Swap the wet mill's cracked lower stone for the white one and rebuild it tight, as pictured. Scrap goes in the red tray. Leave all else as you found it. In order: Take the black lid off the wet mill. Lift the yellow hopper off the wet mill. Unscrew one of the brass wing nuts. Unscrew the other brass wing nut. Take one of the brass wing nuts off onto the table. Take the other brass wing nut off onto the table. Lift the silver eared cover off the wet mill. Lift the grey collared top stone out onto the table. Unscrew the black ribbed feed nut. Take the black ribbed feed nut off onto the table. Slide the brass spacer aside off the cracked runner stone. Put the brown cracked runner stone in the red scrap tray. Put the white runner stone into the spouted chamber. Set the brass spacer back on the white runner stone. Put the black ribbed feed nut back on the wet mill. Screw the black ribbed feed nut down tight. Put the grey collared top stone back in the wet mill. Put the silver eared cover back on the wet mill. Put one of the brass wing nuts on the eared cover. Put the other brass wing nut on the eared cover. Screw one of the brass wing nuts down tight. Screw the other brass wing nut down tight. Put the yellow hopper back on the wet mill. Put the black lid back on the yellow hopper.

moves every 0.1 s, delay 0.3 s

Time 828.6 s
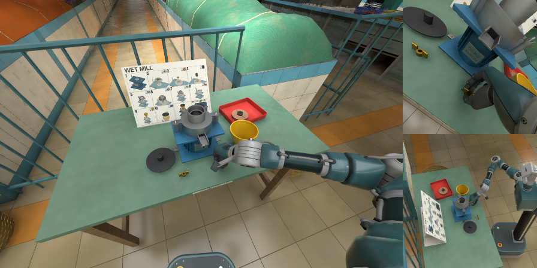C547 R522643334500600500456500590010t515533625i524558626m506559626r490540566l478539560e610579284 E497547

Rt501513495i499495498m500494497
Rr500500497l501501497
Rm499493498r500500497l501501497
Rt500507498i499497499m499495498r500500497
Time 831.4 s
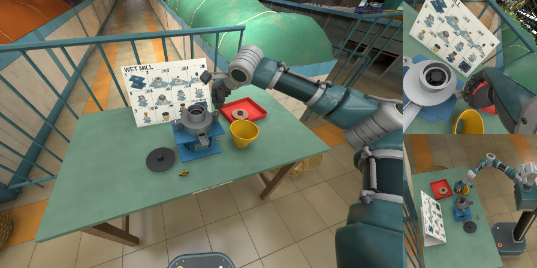C547 R519593370500600500469500595005t516536624i523554624m506559625r490543556l478542551e595559302 E497547

Rt499508498
Rm500492497
Rt499509498i499499500
Rt499509497i499498500
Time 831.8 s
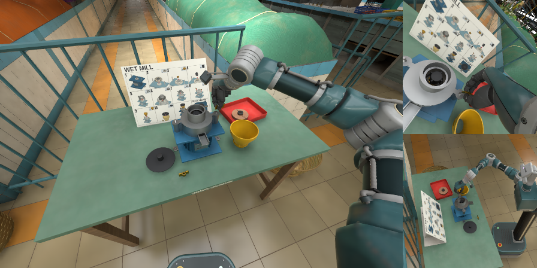C547 R519593370500600500469500595005t515536624i523553624m506559625r490543556l478542551e595559302 E497547

hold
Rt499510496i500498499
Rm499491496
R497500499499500498500
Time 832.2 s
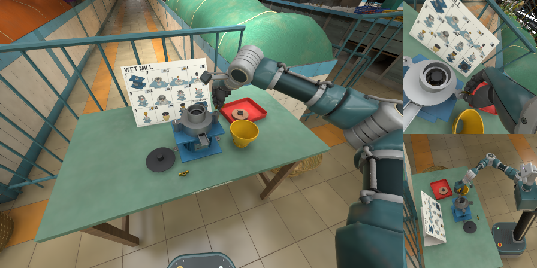C547 R518593370500600500469500595004t516536624i523553624m506559626r490543556l478542551e595559302 E497547

R495500499498500496500
R493500498497500495500t499511497
R494500498497501495500
R494500498497500494500e488492508
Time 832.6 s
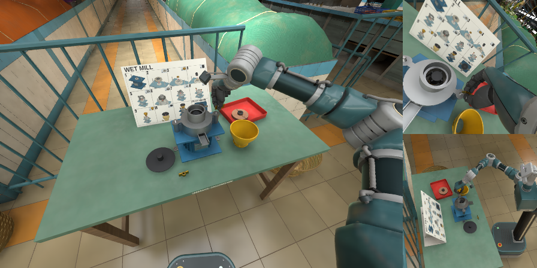C547 R518594370502600499469502595004t516536624i523552624m506558626r490543556l478542551e593558303 E497547

R494500498498500494500
R494500498498500495500
R495500498498500497500
hold
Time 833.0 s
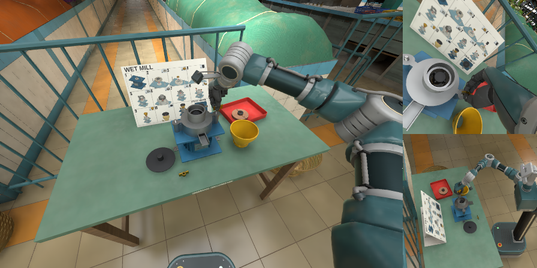C547 R516594369510599495470508595004t516536624i523553624m506558626r490543556l478542551e589556306 E497547

hold
hold
hold
hold
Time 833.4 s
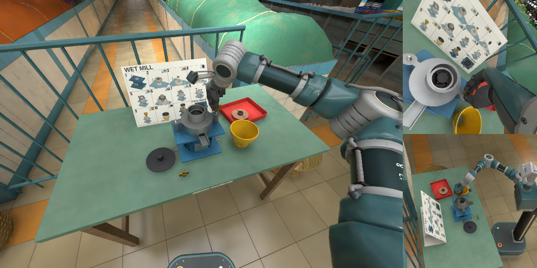C547 R515594369513599493470511595004t516536624i523553624m506558626r490543556l478542551e587555307 E497547

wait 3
R499500499
R499501499
R499502499t498510496
R499503499
R499504498
R499504498
R499504499
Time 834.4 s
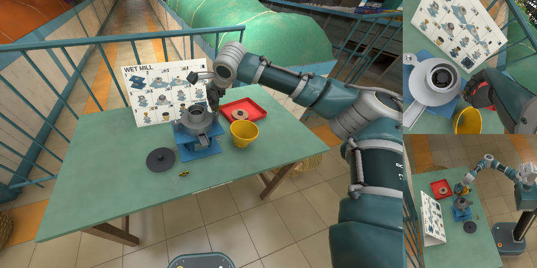C547 R515595369513599493470511595004t515536624i523553624m506558626r490543556l478542551e587556307 E497547

R499503499
R499502499
hold
hold
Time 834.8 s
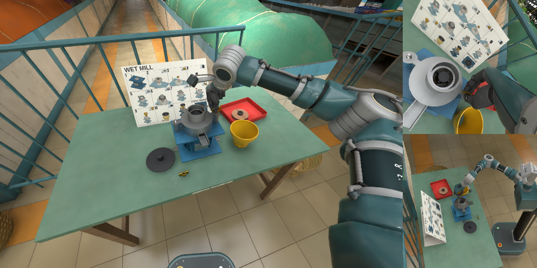C547 R515597369513599493470511595004t515536624i523553624m506558626r490543556l478542551e587557307 E497547

Rt498508497m500492496
R500498499t499503499i500499500m500496499
Rt500499500i500501500m500501500
R499497499t500499500
R499497499t500498500i500502500m500502500
R499495498t500498500i500503500m500502500
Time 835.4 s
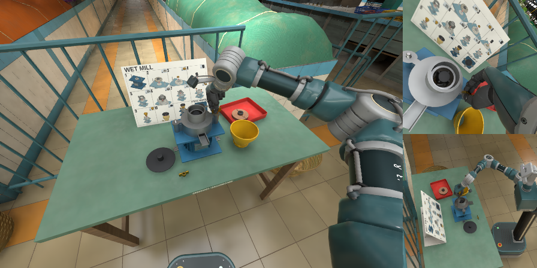C547 R515597369513599493470511595005t515536624i523553624m506559626r490543556l478542551e587557307 E497547

R498487497t500496500i500506500m500505500r500500501
R496478495t500490500i500513501m500509499r500497503l500499501
R489472484501500501500t500489500i501515501m500511499r500498506l501498505
R481472472502500502500t500491500r500499504l500499504
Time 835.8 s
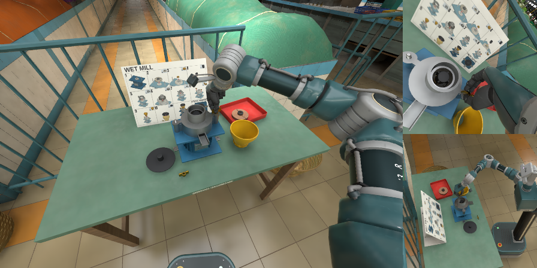C547 R515593368513599493470511595013t515532624i523558624m506563626r490542556l478542551e587556307 E497547

R474480460502500503500i500506500m500504500r500500503l500499503e498488500
R469493454501500504500r500500502l501498503
R468505452501500504500l501498503
R468514454502500504500r500500502
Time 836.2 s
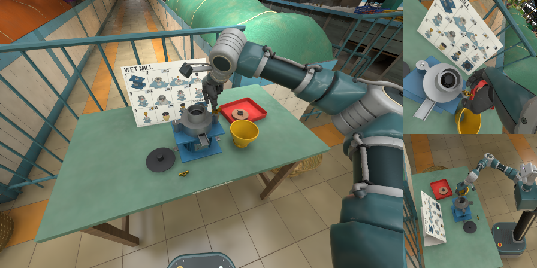C547 R509585359510599495470508595034t515522624i524571625m506573625r490541561l478540555e587551307 E497547

R470522456502500503500r500500502
R472529458501500503500r500500502l500501501
R475536462501500503500r500500502e486515508
R478541466r500500502l500501501
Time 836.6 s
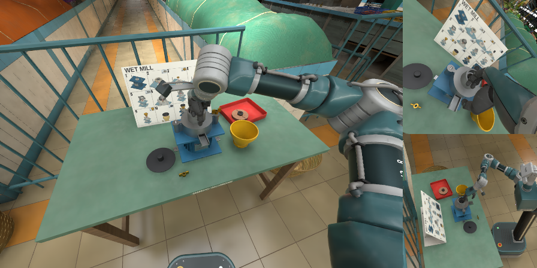C547 R496590340505600498469503595036t515522624i523572625m506573625r490540564l479538558e583553310 E497547

R481546471501500502500
R484550476
R489552483500500501500
R493551489e493531499
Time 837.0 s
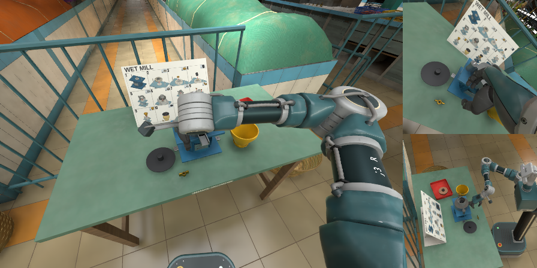C547 R486609325501600500470500595036t515522624i523572625m506573625r490540566l479539559e577560313 E497547

R496544494e497526497
R498536497e499519497
R499525498
R499516499
